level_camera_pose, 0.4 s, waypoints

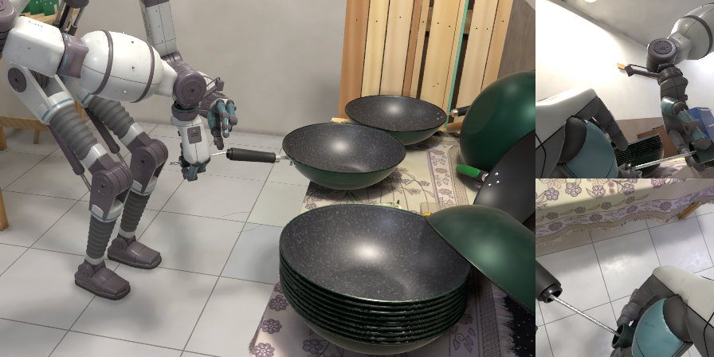R -199 663 1377, -31 71 63, 34 70 -63, 28, tips 21 32 153, 30 79 155, 6 80 154. L -114 640 1481, 12 48 -87, -36 84 41, 18, tips 22 -31 153, 23 -85 155, 9 -54 93. Base. Camera 1347, 1 46 89, 100 -2 0
R450666594469571563534570437028t500500500i500500500m500500500 L472660620512548413464584541018t500500500i500500500m500500500 B500500500

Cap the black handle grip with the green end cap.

R450666594469571563534570437013t502518495i500486496m500495498 L489662625516562424461575553017i500501500
